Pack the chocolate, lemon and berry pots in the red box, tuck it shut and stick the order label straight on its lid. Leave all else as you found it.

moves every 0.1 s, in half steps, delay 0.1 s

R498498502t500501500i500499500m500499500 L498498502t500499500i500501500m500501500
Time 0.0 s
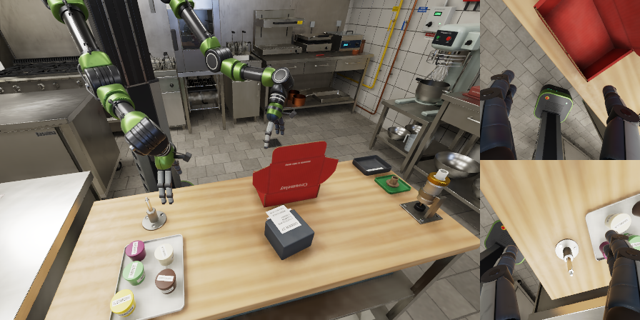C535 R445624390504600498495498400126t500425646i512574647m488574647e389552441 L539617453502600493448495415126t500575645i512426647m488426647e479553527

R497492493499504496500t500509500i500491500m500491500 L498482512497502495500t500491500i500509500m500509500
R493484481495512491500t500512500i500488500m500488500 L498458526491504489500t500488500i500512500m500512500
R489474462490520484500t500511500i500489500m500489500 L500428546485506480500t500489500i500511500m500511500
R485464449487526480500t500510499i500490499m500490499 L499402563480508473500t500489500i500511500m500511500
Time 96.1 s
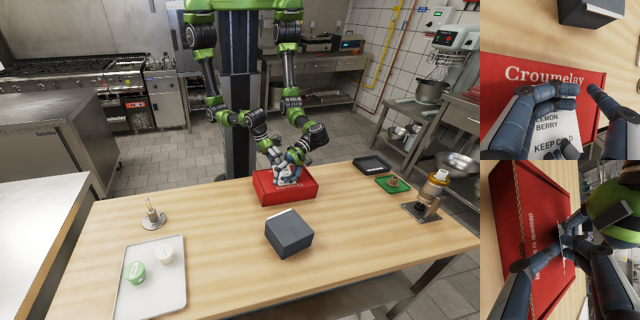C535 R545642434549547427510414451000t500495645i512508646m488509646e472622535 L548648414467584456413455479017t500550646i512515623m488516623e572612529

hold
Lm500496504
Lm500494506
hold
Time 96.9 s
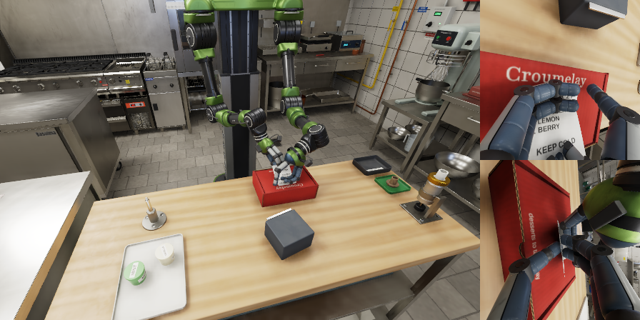C535 R545642434549547427510414451000t500495645i512508646m488509646e472622535 L548649414467584456413455479016t500550646i512515623m488518621e572612528

R499500506t500497500i500503500m500503500
Rt500496500i500504500m500504500 Lm500493506
R499498506t500492500i500505500m500505500
Rt500491500m500502500
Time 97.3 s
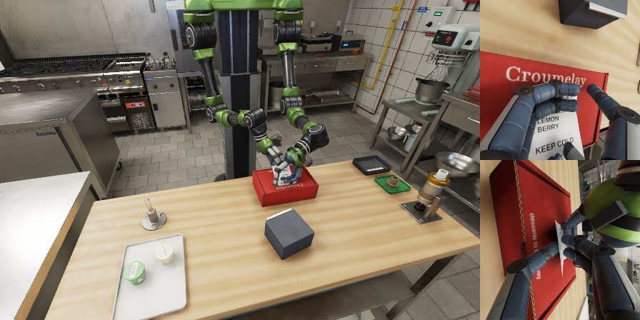C535 R545642435549547427510414451004t500491645i512511647m488512646e472622536 L548649414467584456413455479017t500550646i512515623m488517621e572612528

R499498506t500492500m500501500
Rt500495499
Rt500497500
R499500508
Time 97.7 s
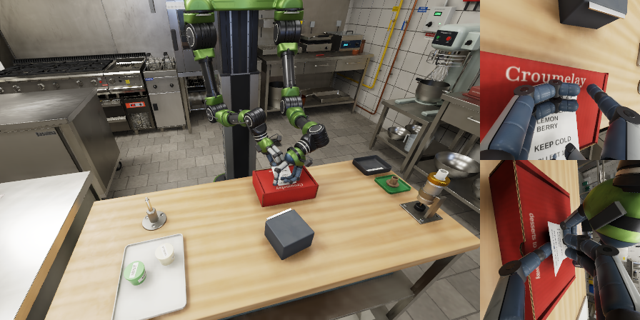C535 R545642435549547427510413451014t500483645i512514646m488514646e472622536 L548649414467584457413455479017t500550646i512515623m488517621e572612528

hold
Rt500499500
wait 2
R499500508t500500501
Rt500501500
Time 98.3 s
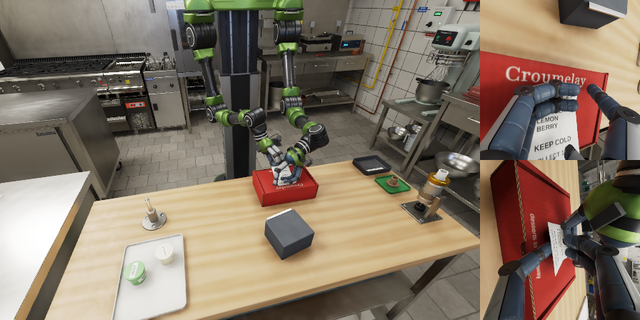C535 R545641435549547427510413451015t500482645i512514646m488514646e472623536 L548649414467584456413455479017t500550646i512515623m488517621e572612528

Rt500501500
R499500506
R499500506t500501500
R499500506
Rt500501500
hold
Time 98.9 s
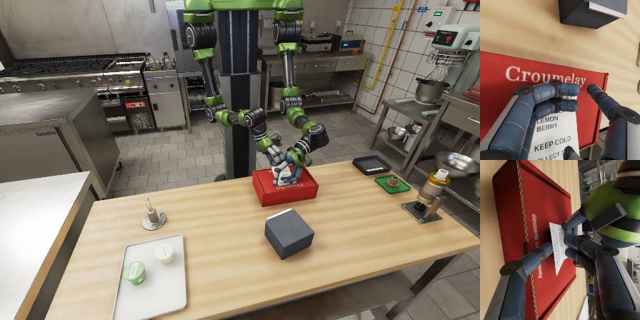C535 R545642436549547427510414451013t500484646i512514646m488514646e472623536 L548649415467584456413455479017t500550646i512515623m488517621e572612528

R499500506
hold
Rt500501499
hold
R497498504
hold
